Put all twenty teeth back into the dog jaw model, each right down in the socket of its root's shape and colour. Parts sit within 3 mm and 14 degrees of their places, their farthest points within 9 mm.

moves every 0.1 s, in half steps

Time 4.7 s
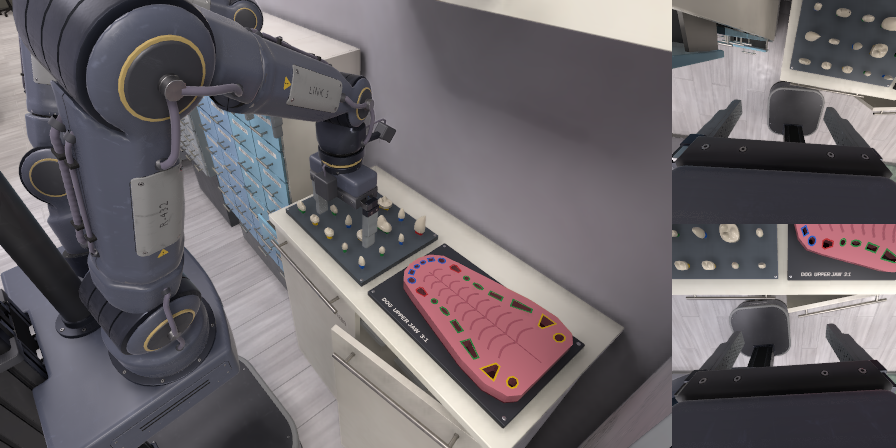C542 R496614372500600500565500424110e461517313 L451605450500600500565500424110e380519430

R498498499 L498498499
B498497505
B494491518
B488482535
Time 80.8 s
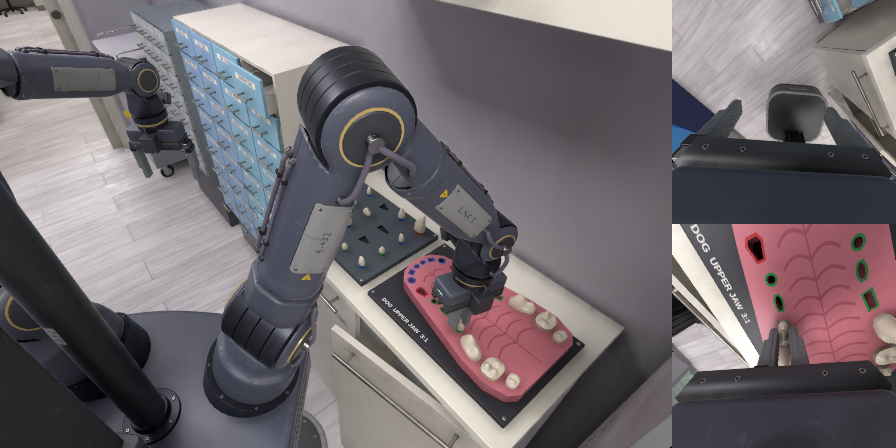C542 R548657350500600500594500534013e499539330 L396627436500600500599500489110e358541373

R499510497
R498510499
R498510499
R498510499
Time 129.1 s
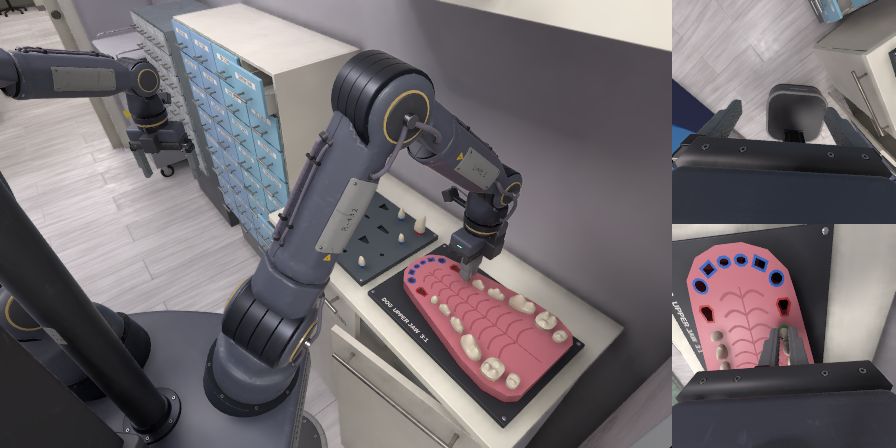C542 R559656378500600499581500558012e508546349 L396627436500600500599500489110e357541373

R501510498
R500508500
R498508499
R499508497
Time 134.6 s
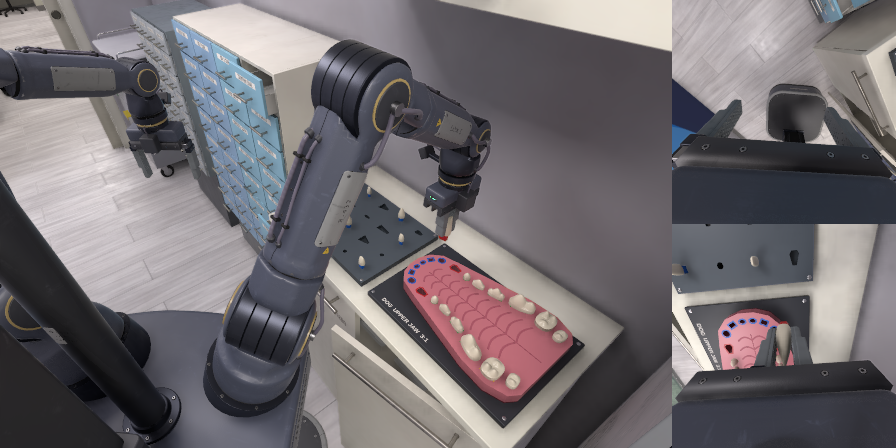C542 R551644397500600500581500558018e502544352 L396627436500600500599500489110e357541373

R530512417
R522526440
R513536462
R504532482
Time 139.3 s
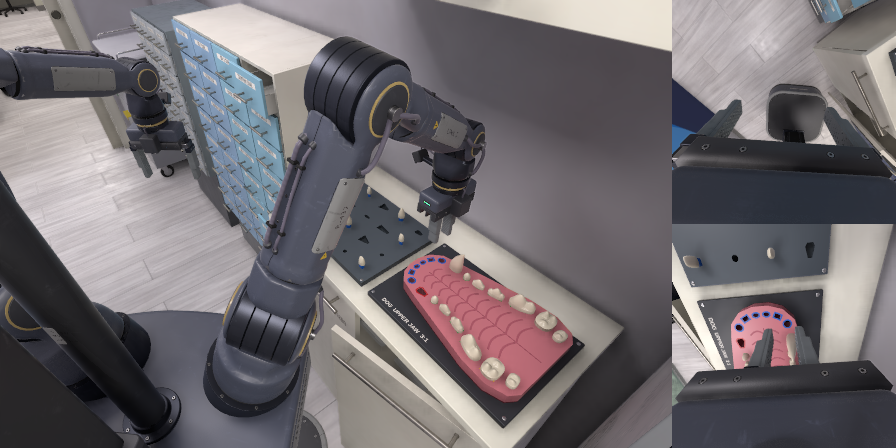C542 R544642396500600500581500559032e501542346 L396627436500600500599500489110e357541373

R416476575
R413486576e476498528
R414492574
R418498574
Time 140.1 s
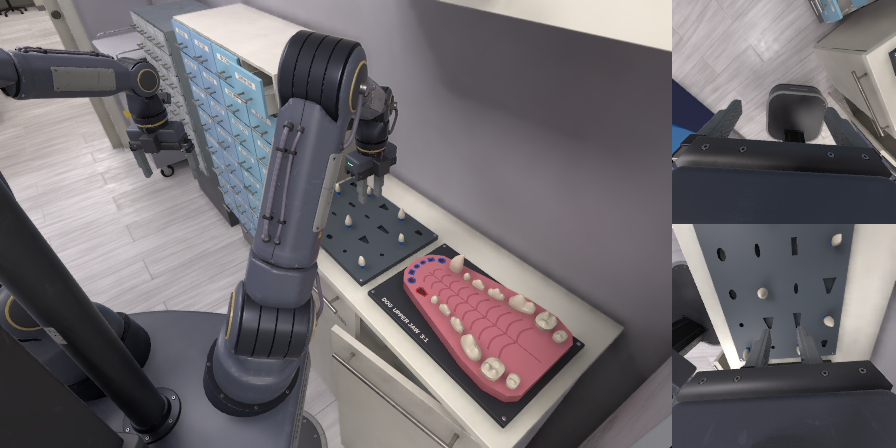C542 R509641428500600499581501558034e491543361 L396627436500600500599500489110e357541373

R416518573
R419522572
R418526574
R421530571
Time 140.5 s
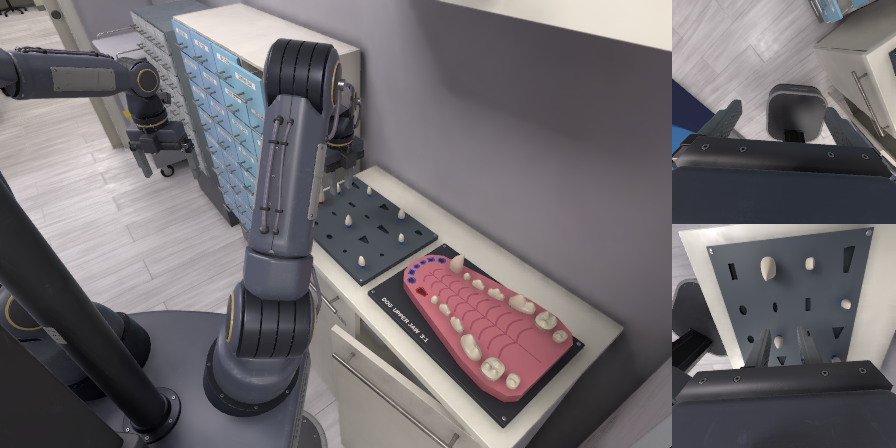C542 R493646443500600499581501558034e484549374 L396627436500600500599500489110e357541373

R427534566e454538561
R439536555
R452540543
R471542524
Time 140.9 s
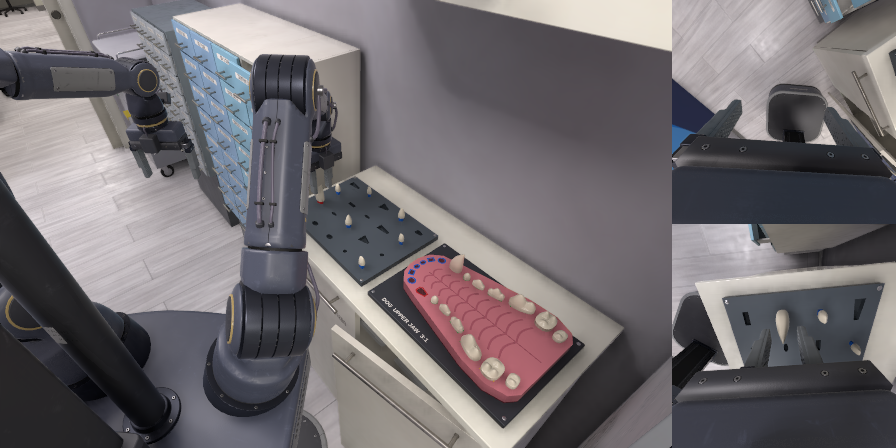C542 R481654454500600499581501559034e476556386 L396627436500600500599500489110e357541373

R489544509
R497536501
R500524500
R499512497
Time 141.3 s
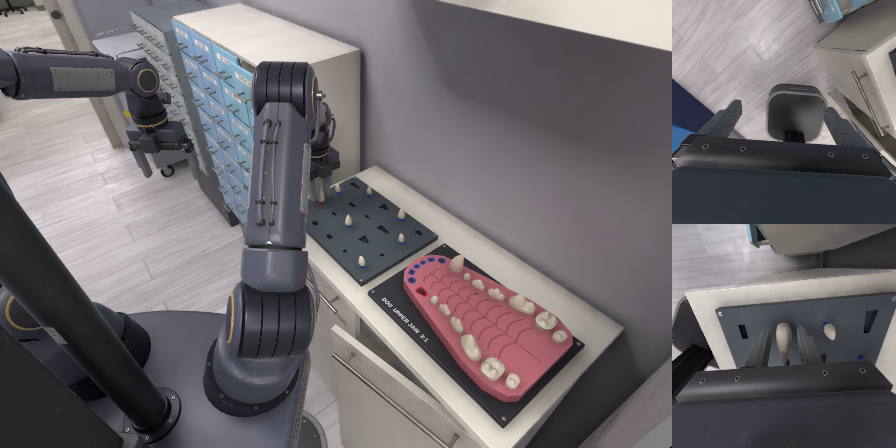C542 R480661455500600500581500558034e475560389 L396627436500600500599500489110e357541373

hold
hold
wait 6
R501500498501500498466
hold
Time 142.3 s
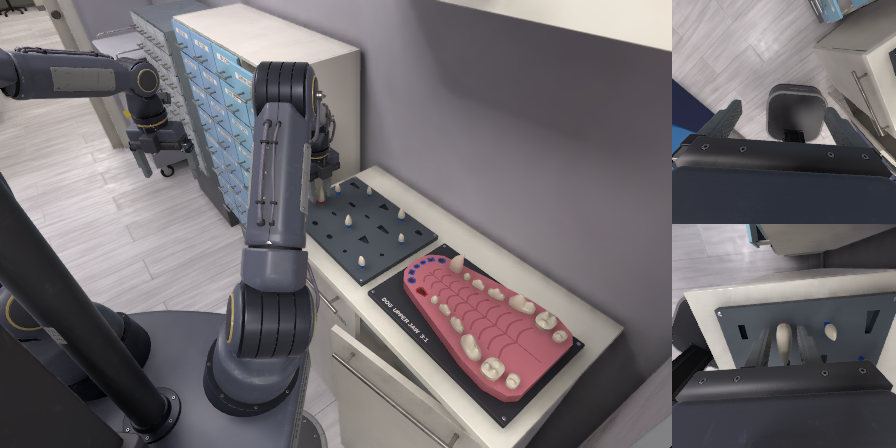C542 R480662455500600500581500558034e475560389 L396627436500600500599500489110e357541373

hold
hold
hold
hold
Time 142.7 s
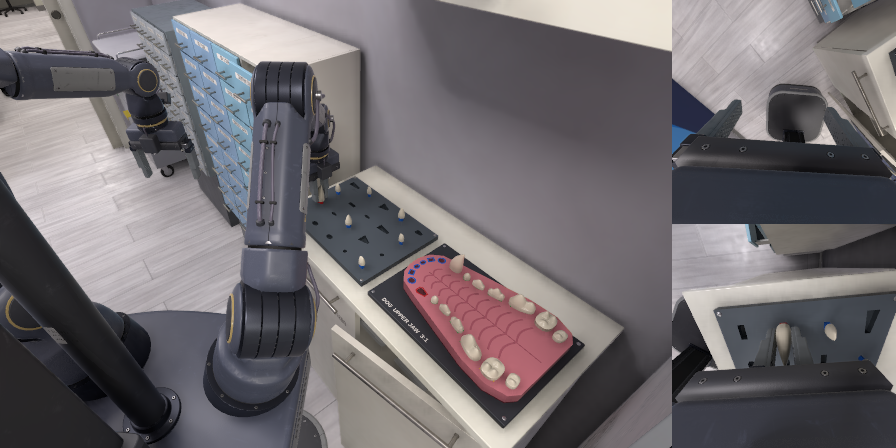C542 R480662455501600500581500558019e475560389 L396627436500600500599500489110e357541373

hold
hold
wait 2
R501480498
R501462496
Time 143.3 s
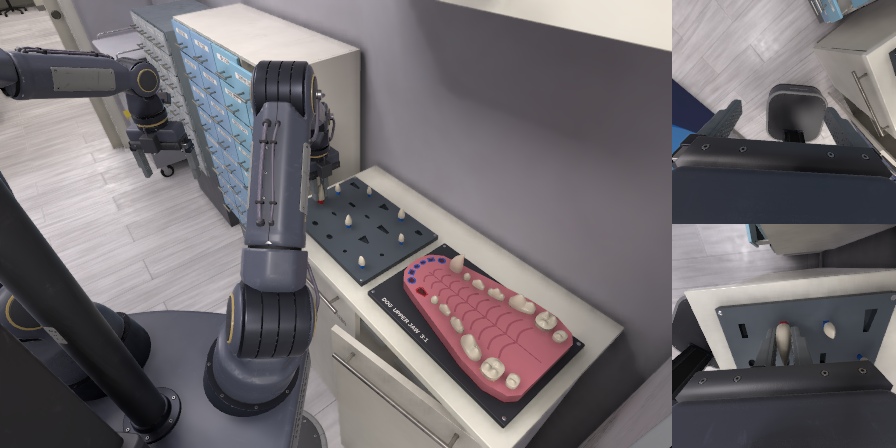C542 R480659455501600500581500558018e475560389 L396627436500600500599500489110e357541373

R510452484
R520454467
R536456443
R550462422
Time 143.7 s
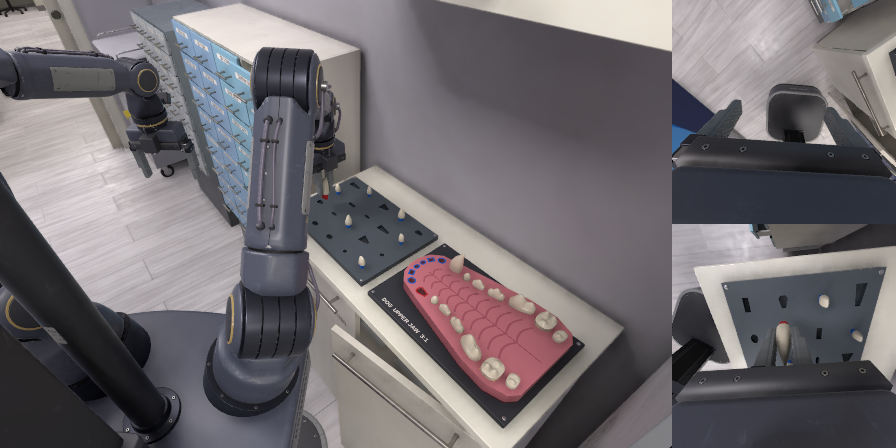C542 R485650447501600500581499558018e478553381 L396627436500600500599500489110e357541373

R560470409
R561476407
R563480401
R563482401
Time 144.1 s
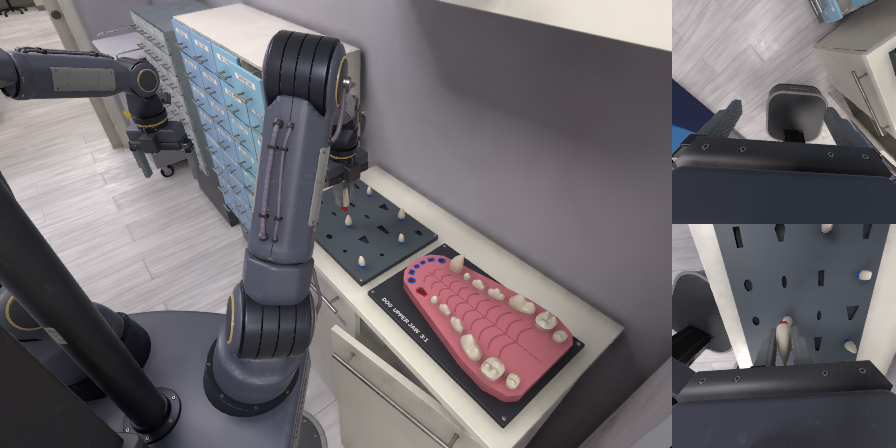C542 R498646427500600500581500559018e486544365 L396627436500600500599500489110e357541373

R563486401
R562488403
R562492403
R564494399
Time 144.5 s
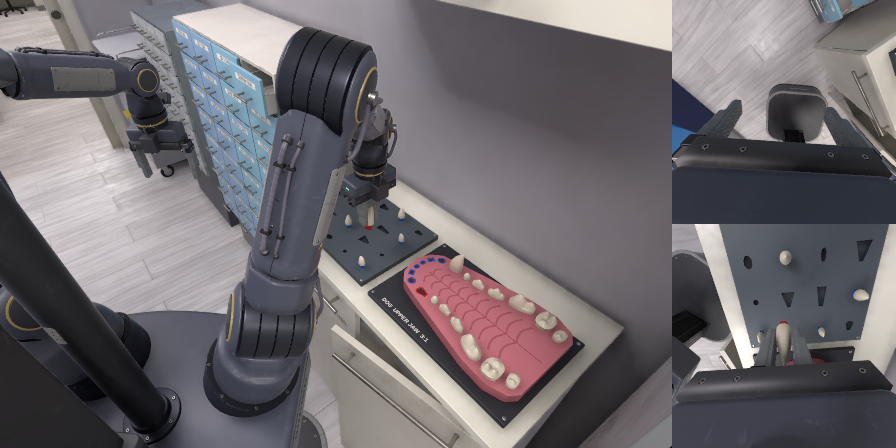C542 R511644407500600500581500559018e493539348 L396627436500600500599500489110e357541373

R563496401
R564498399
R562502403
R562506405
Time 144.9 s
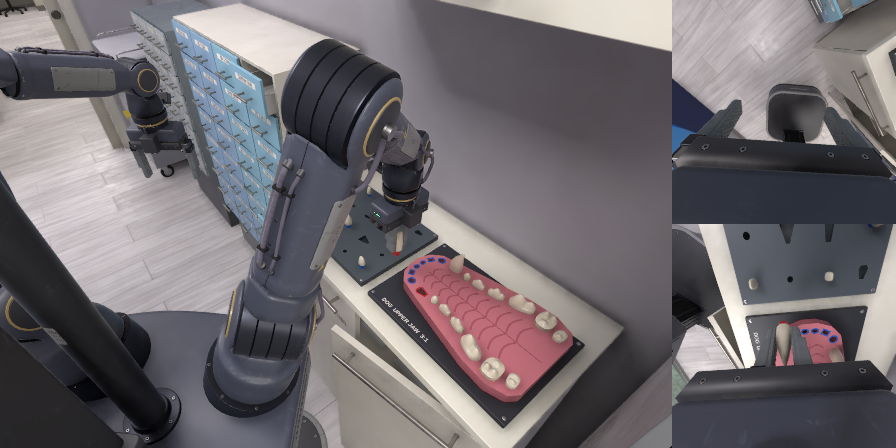C542 R524644387500600500581500558018e497538332 L396627436500600500599500489110e357541373

R555510413
R548516421
R537522441
R527528458
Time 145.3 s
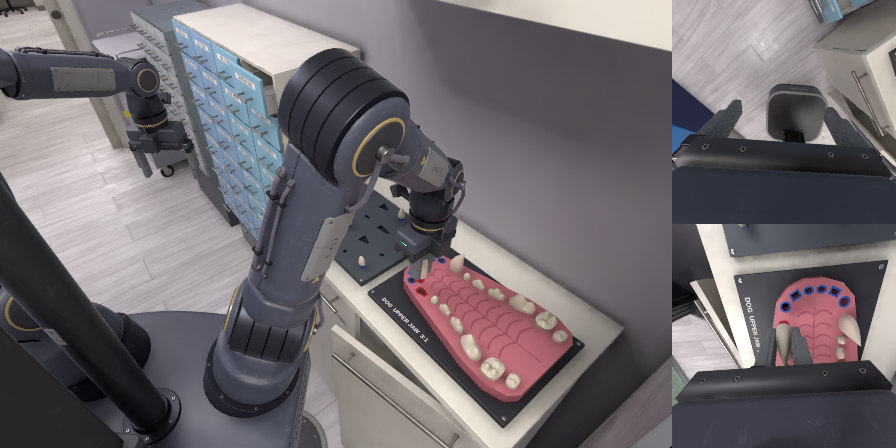C542 R534648372500600500581500559018e497538325 L396627436500600500599500489110e357541373

R513526479
R505522491
R499512497
hold
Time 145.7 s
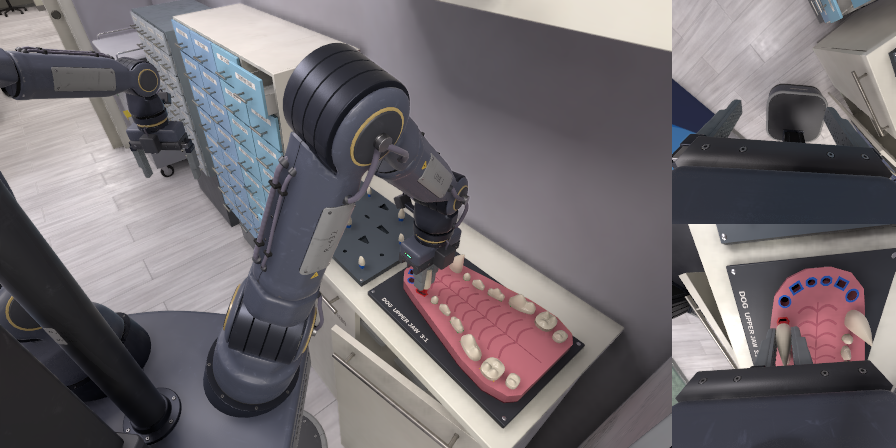C542 R535652370500600500581500558018e497539329 L396627436500600500599500489110e357541373

hold
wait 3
R497498501
hold
hold
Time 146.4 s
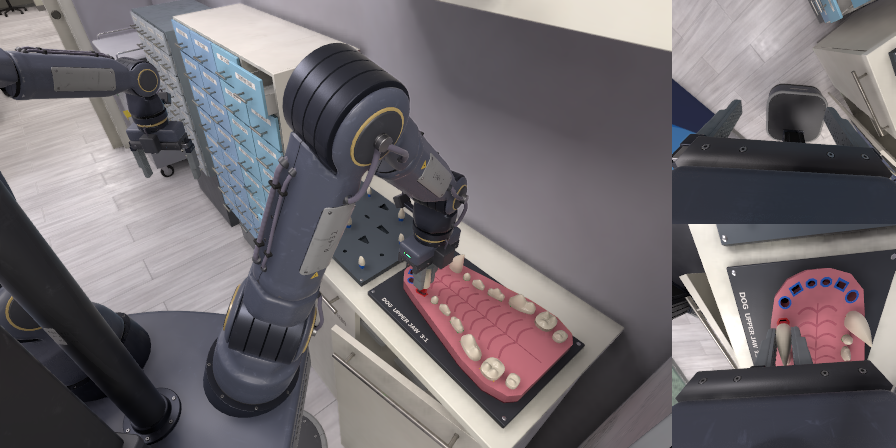C542 R535652371500600500581500558018e497539329 L396627436500600500599500489110e357541373

hold
R499502497
R499506497
R499508497
R499508497
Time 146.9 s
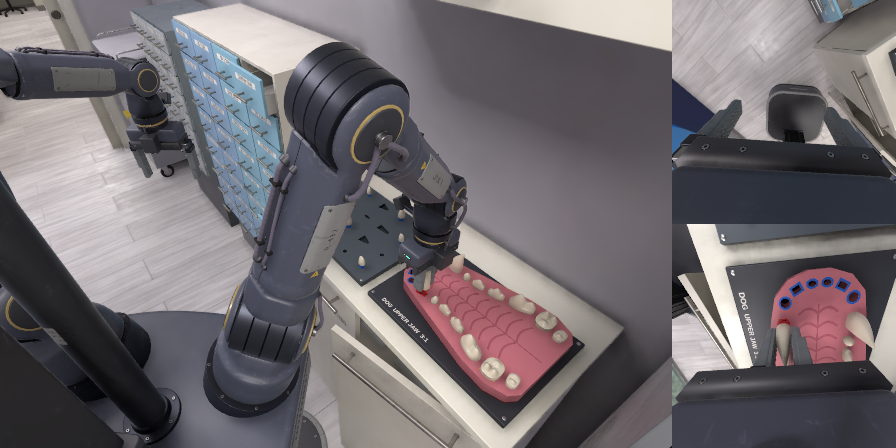C542 R535653371500600500581500559018e497539330 L396627436500600500599500489110e357541373

R499508497
R499510497
R499510497
R498510499
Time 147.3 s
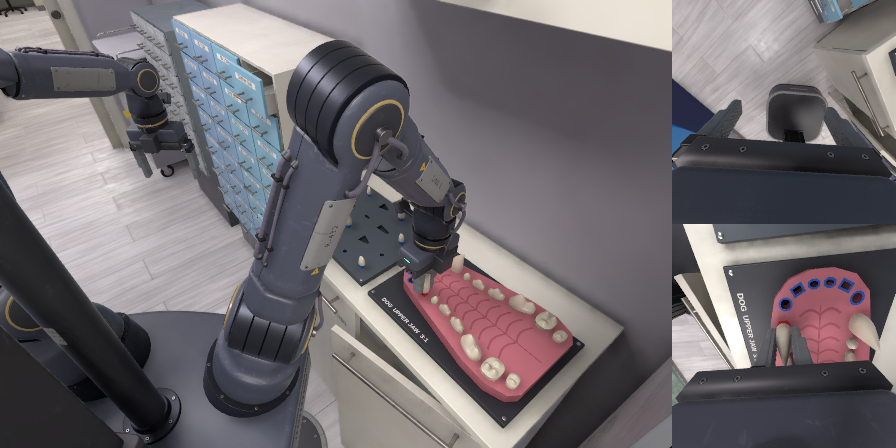C542 R535656370500600500581500559018e498539332 L396627436500600500599500489110e357541373

R498510499
R499508497
R499508497
R499510497
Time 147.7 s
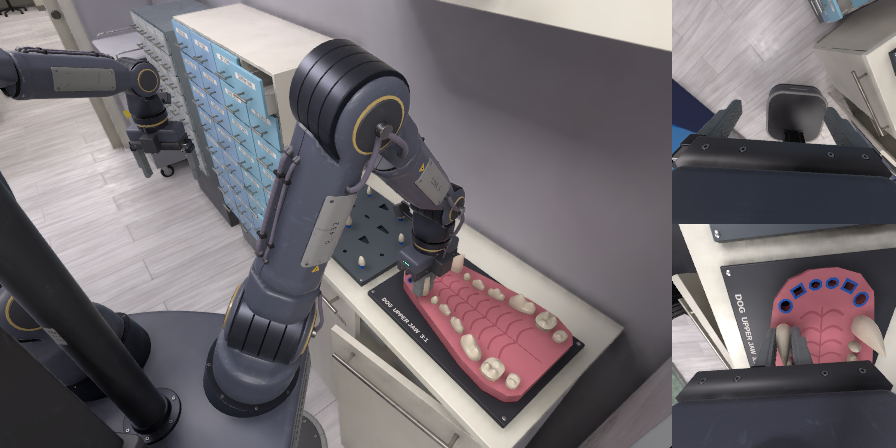C542 R535658370500600500581500558018e498539335 L396627436500600500599500489110e357541373

R498510499
R498510499
R498512499e501502523
R498516499
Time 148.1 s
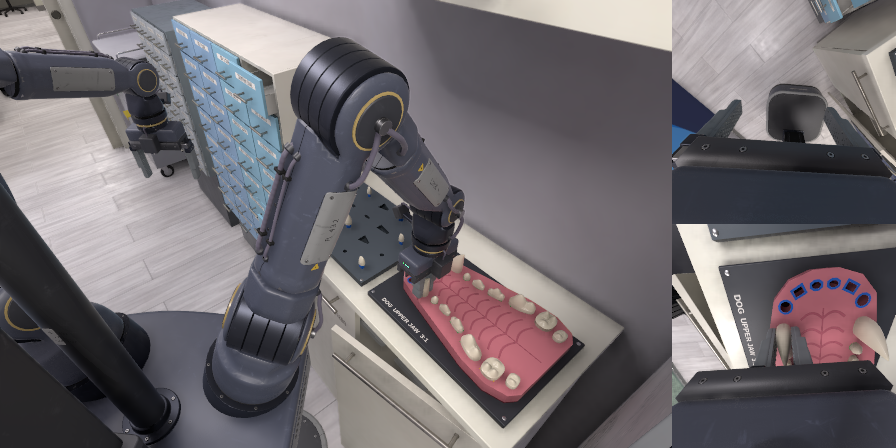C542 R535658370501600500581500558018e498539337 L396626436500600500599500489110e358541373

hold
R498512499
R498508499500500500510
R498504499
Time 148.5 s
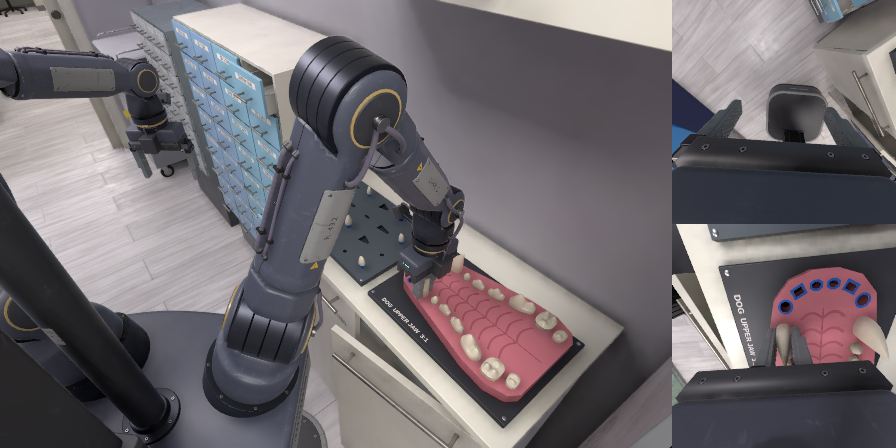C542 R535658370501600500581500558018e498539337 L396627436500600500599500489110e358541373

R498502499
R499498497
hold
hold
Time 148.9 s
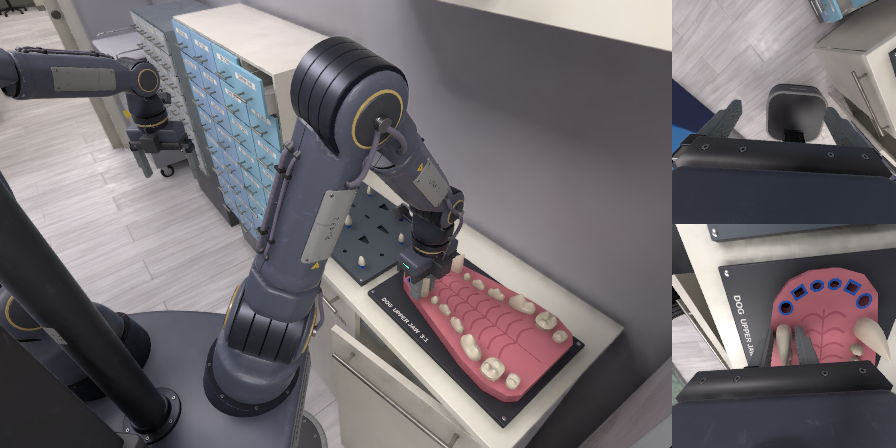C542 R535659370500600500581500558028e498539337 L396627436500600500599500489110e357541373

hold
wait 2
R498482499
R497464503
R488446517
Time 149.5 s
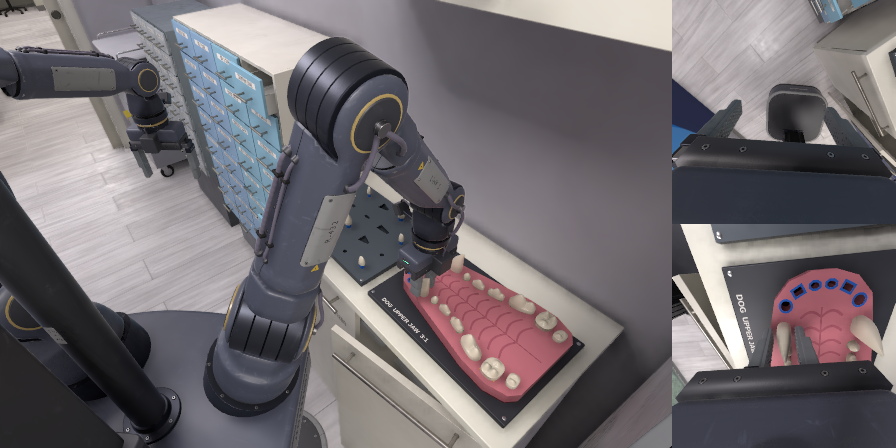C542 R534655371501600500581500559028e498539333 L396627436500600500599500489110e357541373

R476442534500500500503
R461446561
R450462580
R441476594
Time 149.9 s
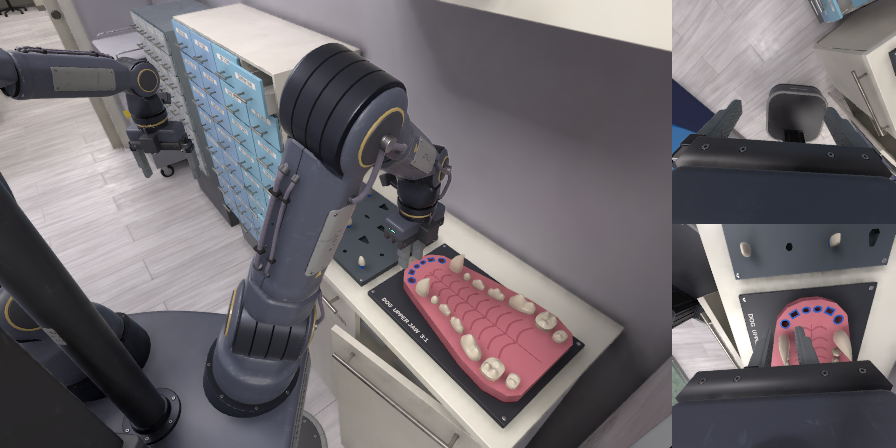C542 R527645382501600500581500559028e497538329 L396626436500600500599500489110e358541373

R439488593
R440496591
R439502593
R441510594
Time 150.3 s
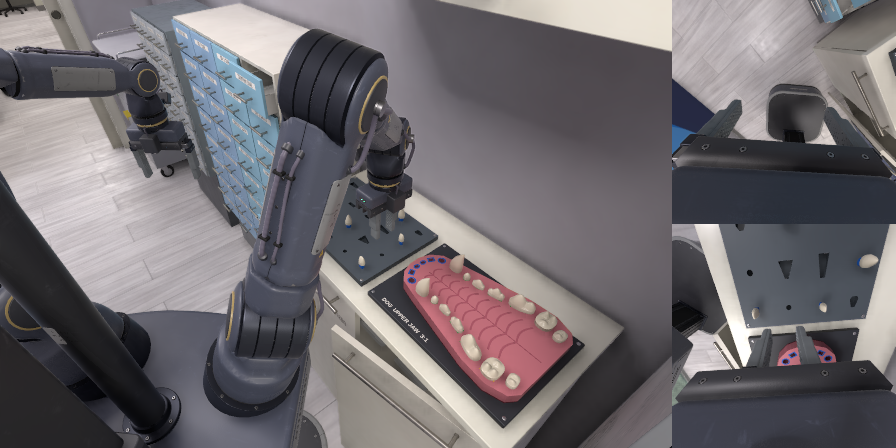C542 R515644402501600499581500559031e494539343 L396627436500600500599500489110e357541373

R441516594
R442524590
R446530585e467524584
R455536569e471526575
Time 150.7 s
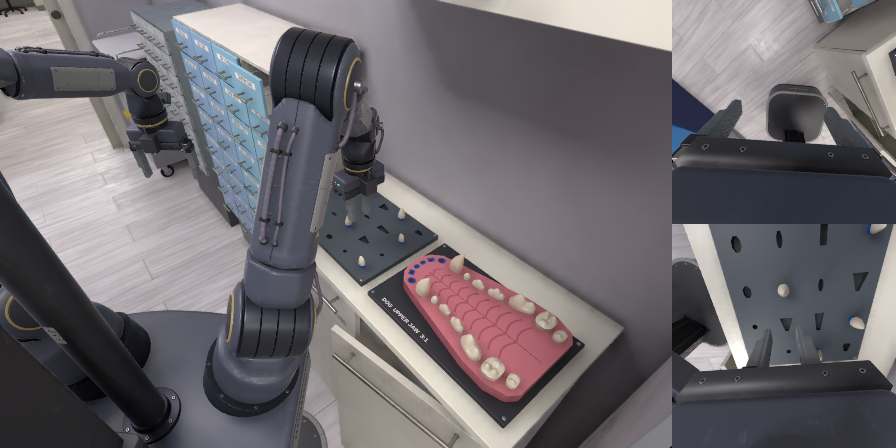C542 R504649421501600499581500559031e488543361 L396627436500600500599500489110e357541373

R465540554502500501500e479526563
R479544531e490524549
R494544513e496520537
R497536501
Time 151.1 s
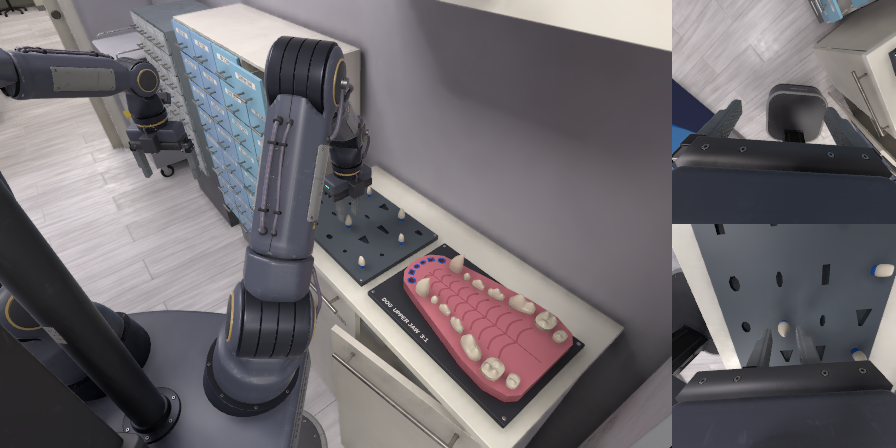C542 R499658429500600499581500558031e485547372 L396627436500600500599500489110e357541373

R499524497
R501512496
R501504498
hold
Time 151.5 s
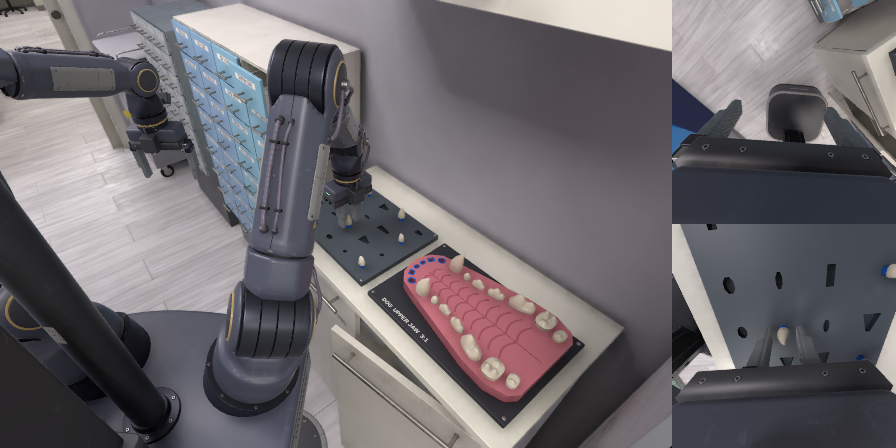C542 R499662429500600500581500559031e485549374 L396627436500600500599500489110e357541373

hold
R501498498500500500469
hold
hold
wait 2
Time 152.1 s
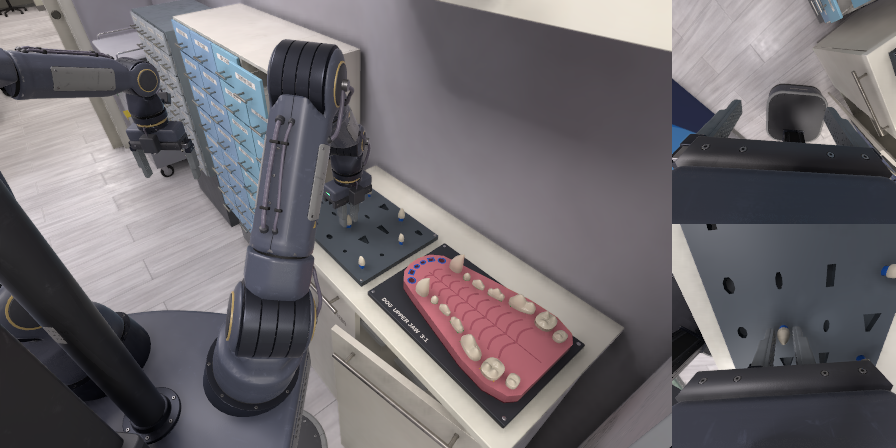C542 R499662429500600500581500559017e485549374 L396627436500600500599500489110e357541373

hold
hold
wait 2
R499482497
R499464496
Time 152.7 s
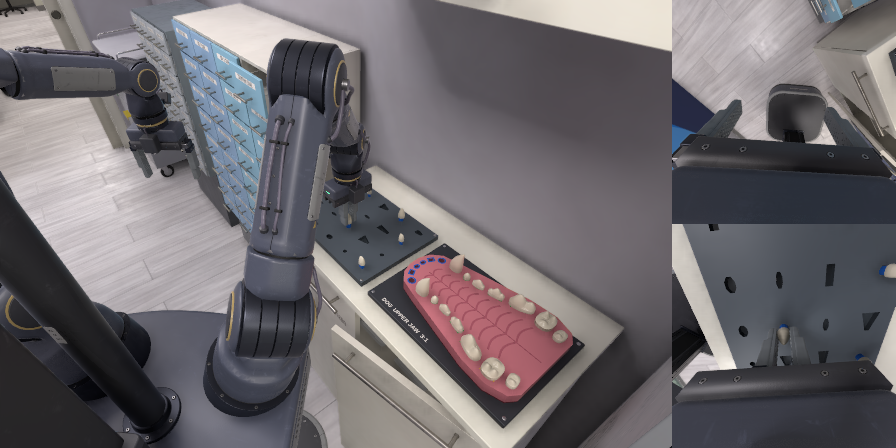C542 R499660429500600500581500559015e485548373 L396627436500600500599500489110e357541373

R506450487
R515446473
R531448451
R545454429
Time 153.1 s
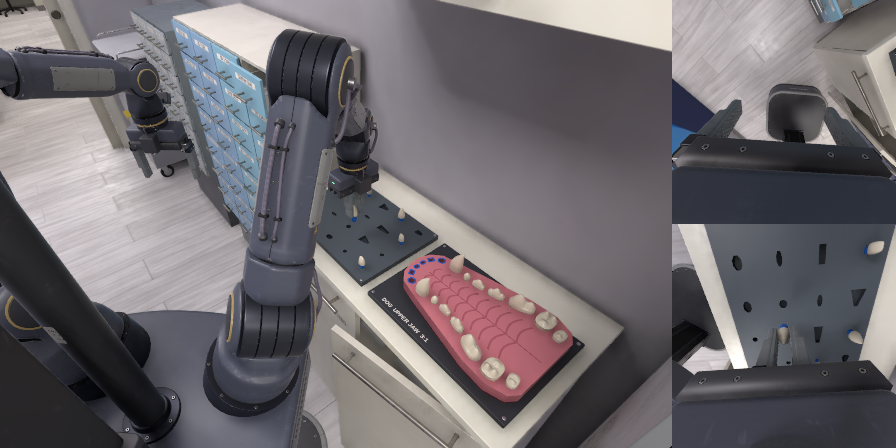C542 R503649422500600500581500559015e487543364 L396627436500600500599500489110e357541373

R553464412
R557472405
R560480404
R559486406
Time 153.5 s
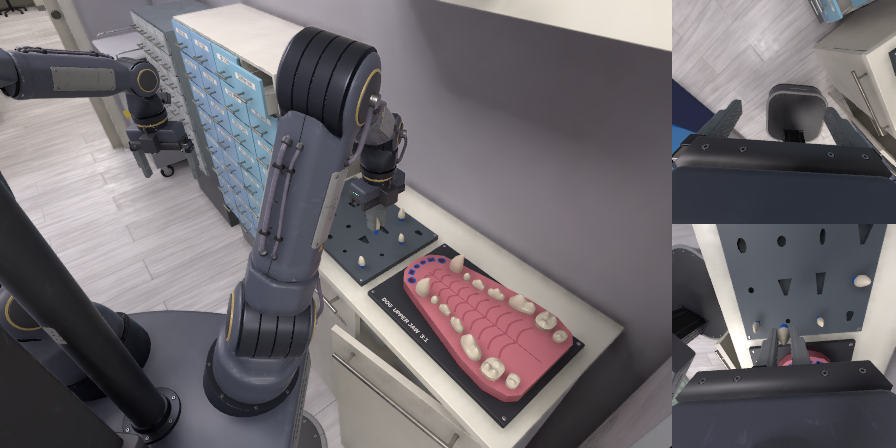C542 R515644403500600500581500559015e493539346 L396627436500600500599500489110e357541373

R558494403
R557502407
R552508414
R546516425
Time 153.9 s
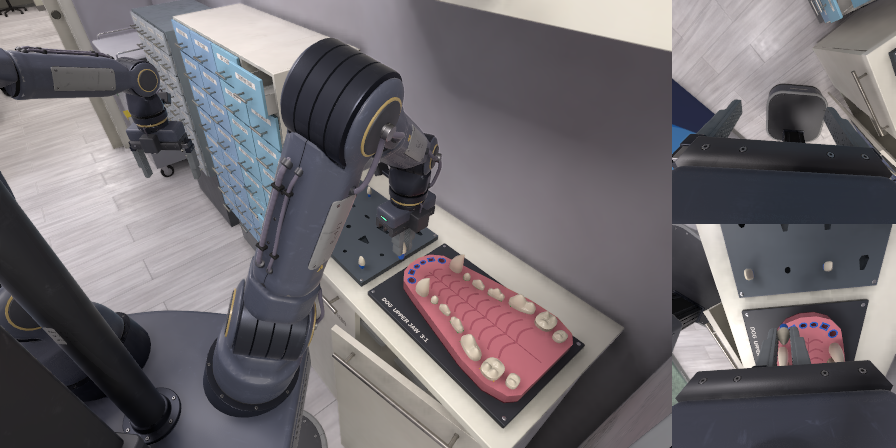C542 R527645385500600500581500559015e497538331 L396627436500600500599500489110e357541373

R533526446
R520532465
R510530482
R502522494
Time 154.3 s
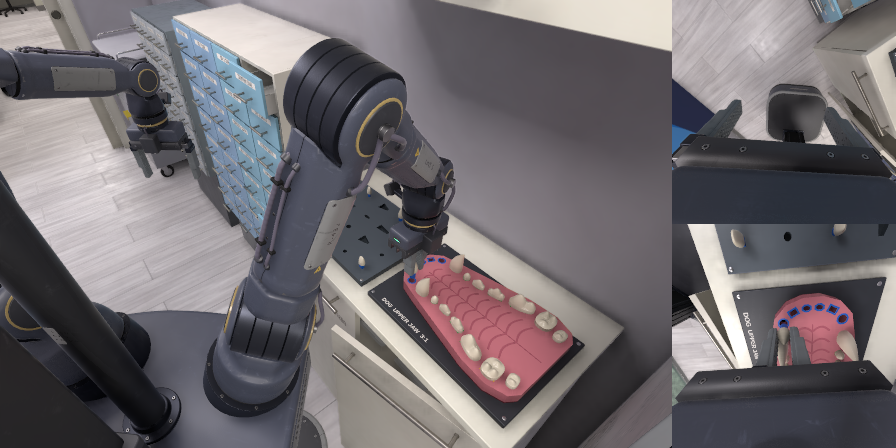C542 R531651378500600500581500559015e497538332 L396627436500600500599500489110e357541373

R499512497
hold
hold
hold
R497500501
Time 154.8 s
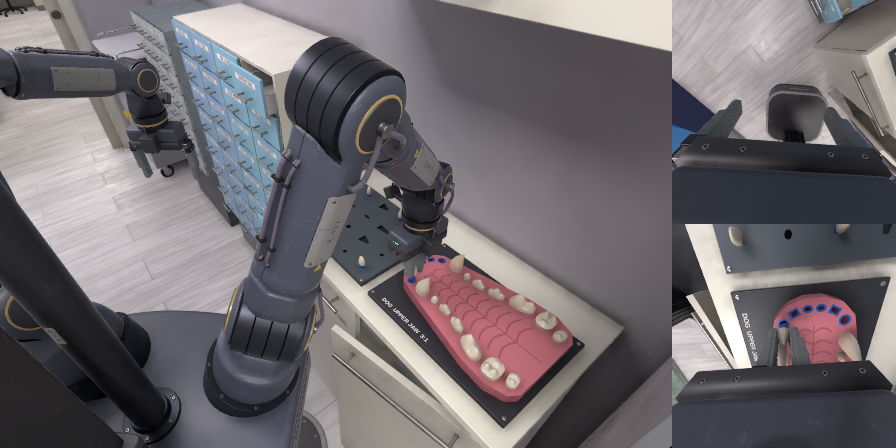C542 R531652378500600500581500559015e497539334 L396627436500600500599500489110e357541373

R497506501
R497510501
R498510499
R499510497
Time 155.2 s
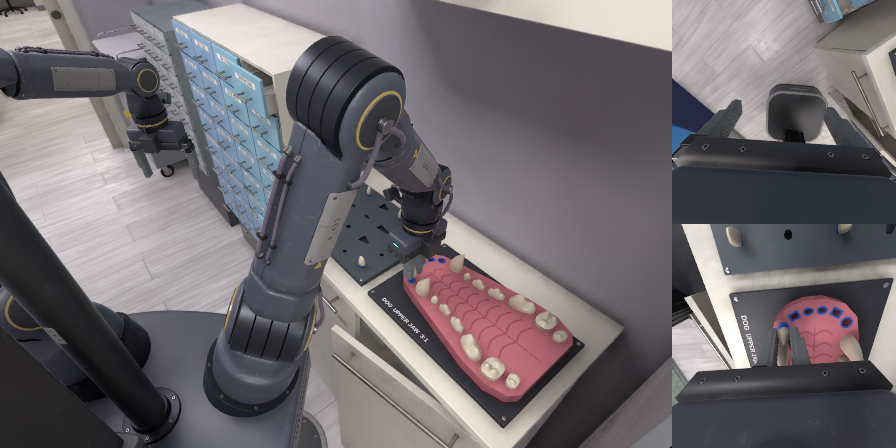C542 R531654379500600499581500558015e497539336 L396627436500600500599500489110e357541373

R498510499
R498510499
R498510499
R498512499
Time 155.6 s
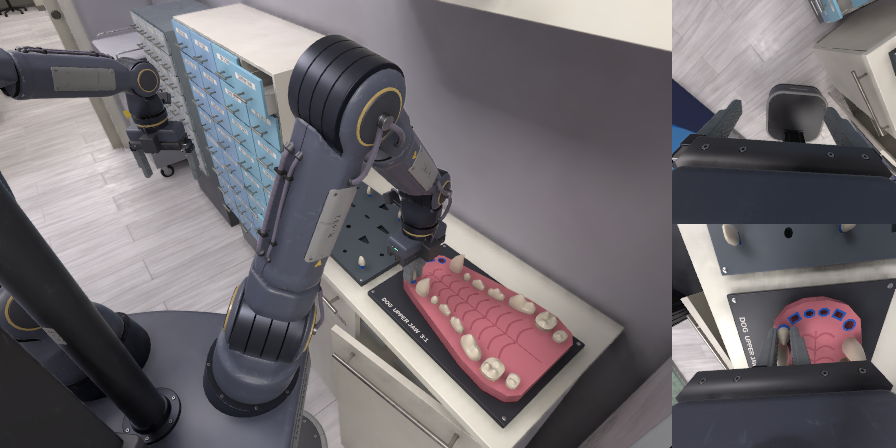C542 R531656378500600500581500559015e498539338 L396627436500600500599500489110e357541373

R498512499
R498512499
R498512499
R498510499
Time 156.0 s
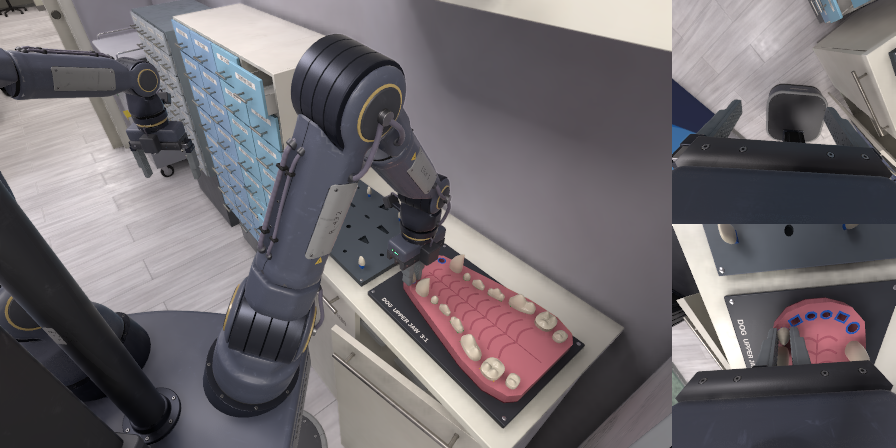C542 R531658378500600500581500558015e498540340 L396627436500600500599500489110e358541373

R500514500
hold
R500510500
R498506499502500501510
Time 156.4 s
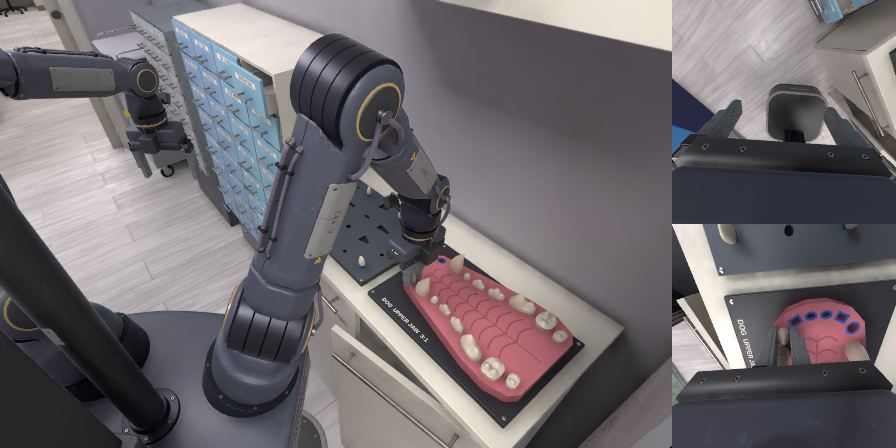C542 R531658378500600500581500558015e498540341 L396627436500600500599500489110e358541373

R498502499
R498500499
hold
hold
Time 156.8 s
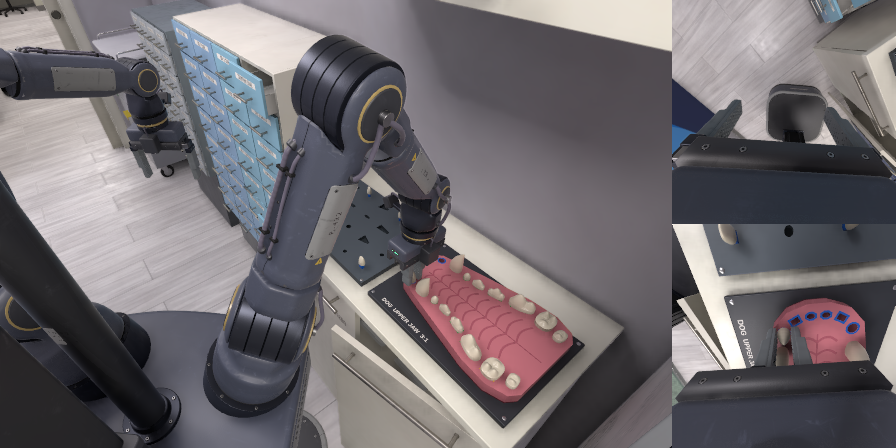C542 R530659379500600500581500559025e498540340 L396627436500600500599500489110e358541373

hold
hold
hold
hold
R501482498
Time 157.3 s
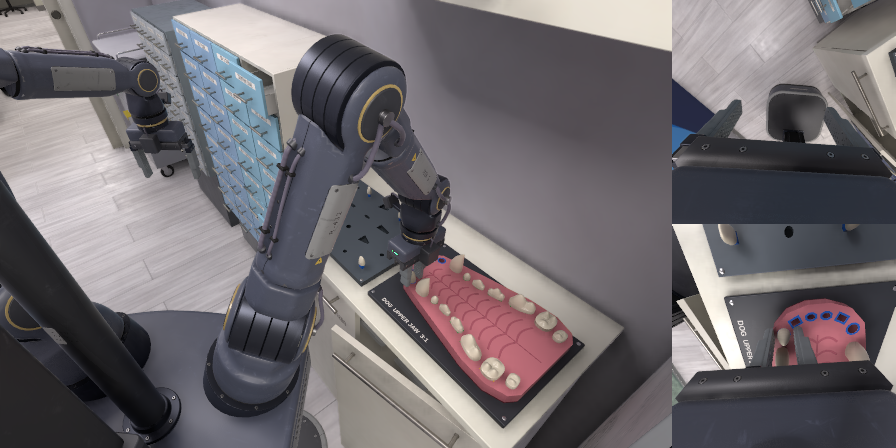C542 R530658379500600500581500559025e498540340 L396627436500600500599500489110e357541373

R499464502
R499446516
R500440538500500500506
R501446566
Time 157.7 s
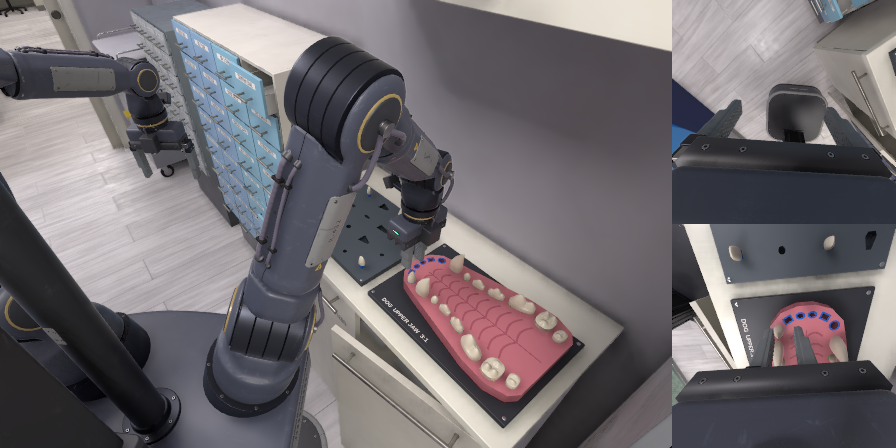C542 R531648384500600500581500558025e497538334 L396626436500600500599500489110e357541373

R503460592e490504560
R502476606
R503490611
R502504608
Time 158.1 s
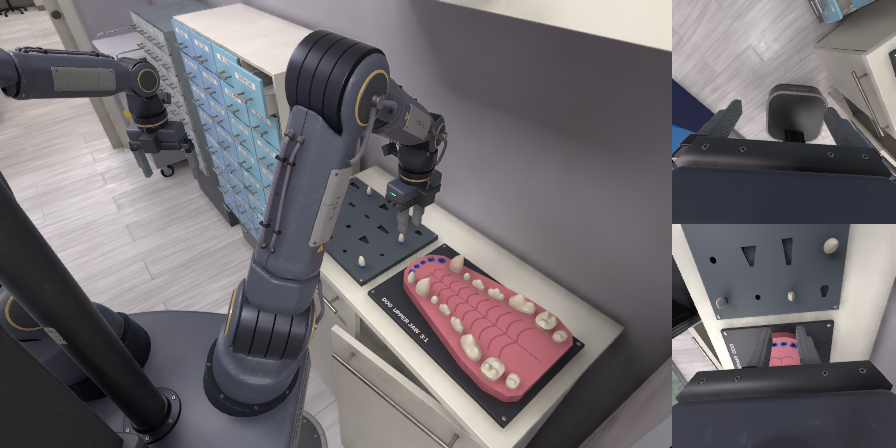C542 R532644406500600500581500558031e496541349 L396627436500600500599500489110e357541373

R502512608
R502522606
R502532600
R502540581
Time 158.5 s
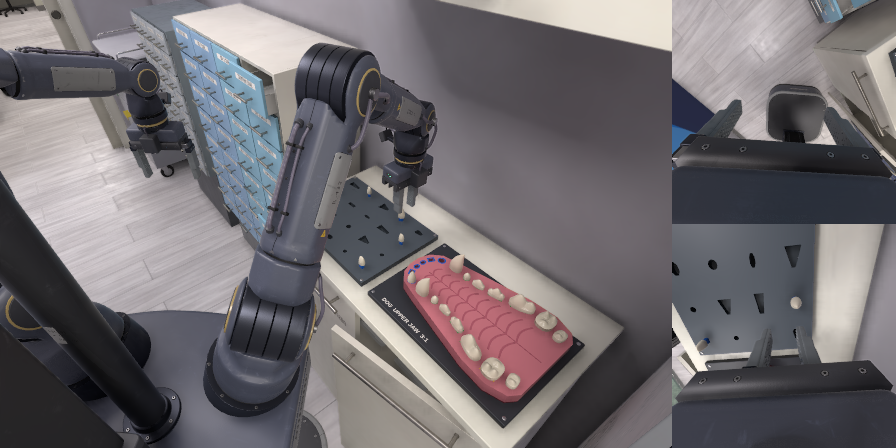C542 R532649428500600500581501559031e496549369 L396627436500600500599500489110e357541373

R501544559
R501548534
R500546513
R502536501
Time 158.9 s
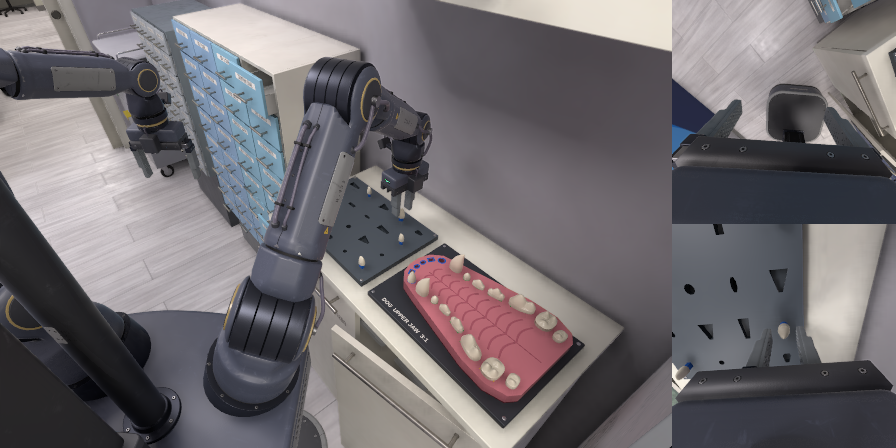C542 R533659434500600500581500558031e497556379 L396627436500600500599500489110e357541373

R501524498
R499512497
hold
R498498499
hold
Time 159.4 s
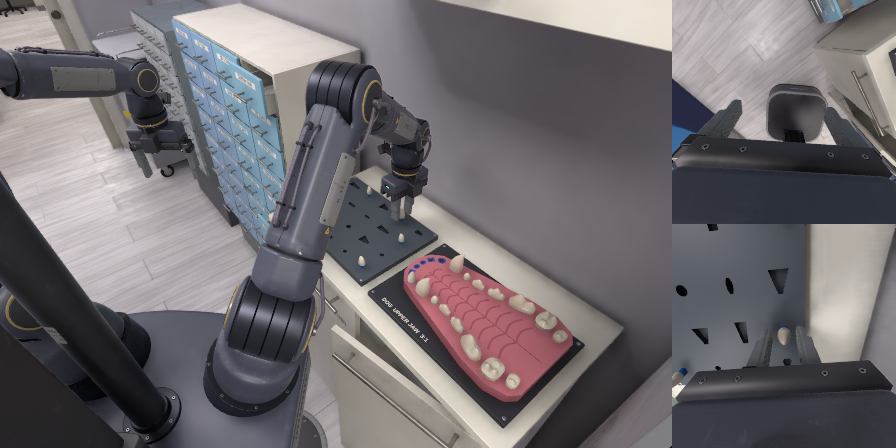C542 R533662434500600500581500558031e498558380 L396627436500600500599500489110e357541373

R500498500500500500469
hold
R499498497
hold
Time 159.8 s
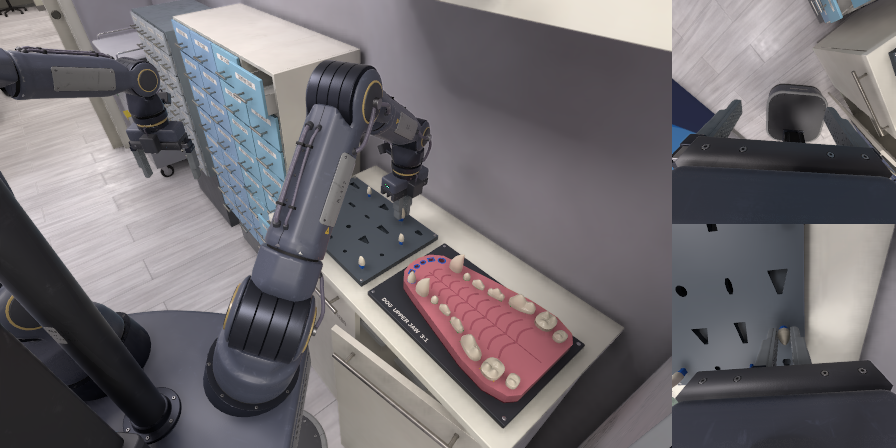C542 R533662434500600500581500558016e498558380 L396627436500600500599500489110e357541373

hold
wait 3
R499482497
R499464496e488488492
R503448486
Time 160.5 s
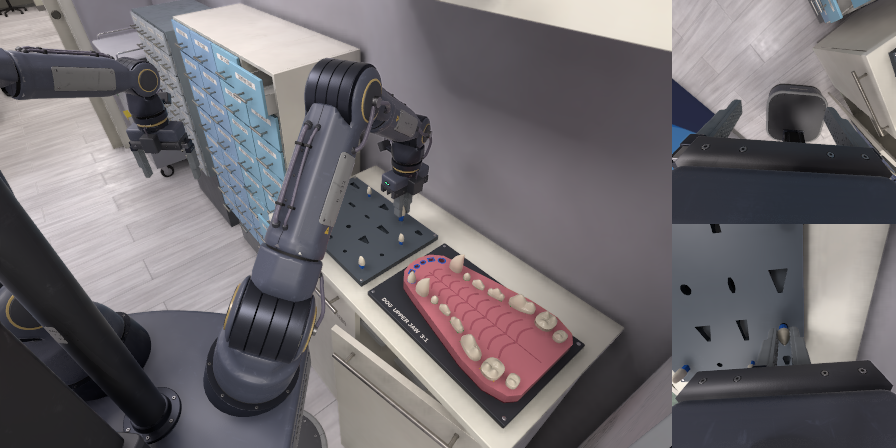C542 R533658434500600500581500558015e497556379 L396627436500600500599500489110e357541373

R509442473
R519444449
R529448425
R534462410
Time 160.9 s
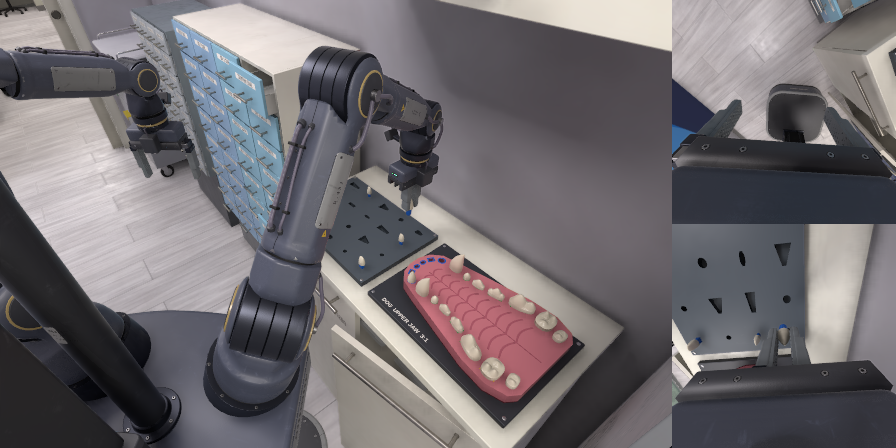C542 R536647424500600500581500558015e497549369 L396627436500600500599500489110e357541373

R537472403
R538484399
R538494401
R534506410
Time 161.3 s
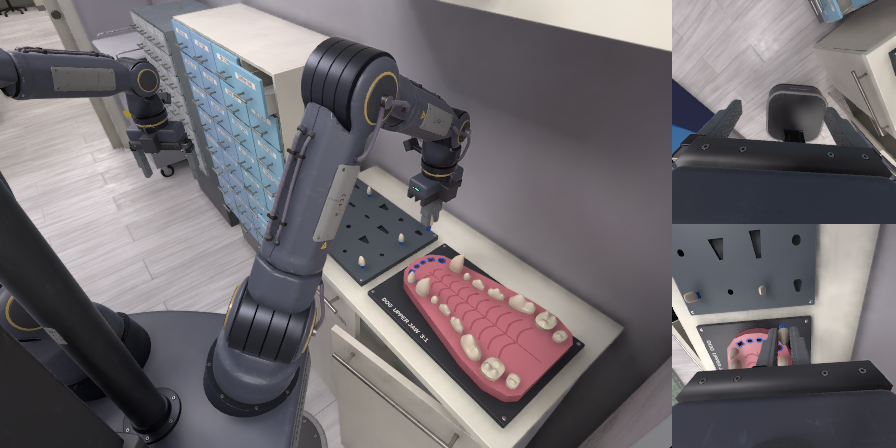C542 R544644404500600500581500558015e499544355 L396627436500600500599500489110e357541373

R527516425
R519528445
R511534468
R505530485
